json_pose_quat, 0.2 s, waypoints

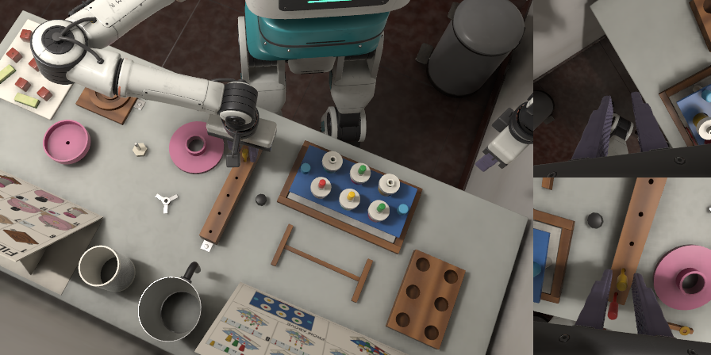R 336 -187 90, 0 0 -100, -35 -94 0, 29. L 409 310 163, 0 0 -100, 64 -77 0, 28. Base. Camera 728 -157 1185, -29 1 -96, 7 100 -1
{"right": {"position": [0.336, -0.187, 0.090], "rotation": [0.001, 0.984, -0.176, 0.000], "gripper": 0.029}, "left": {"position": [0.409, 0.310, 0.163], "rotation": [0.000, -0.941, -0.339, -0.001], "gripper": 0.028}, "base": [0.000, 0.000, 0.000]}

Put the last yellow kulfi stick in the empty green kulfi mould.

{"right": {"position": [0.336, -0.187, 0.091], "rotation": [-0.002, 0.984, -0.178, 0.001], "gripper": 0.000}, "left": {"rotation": [0.000, -0.941, -0.339, -0.002]}}
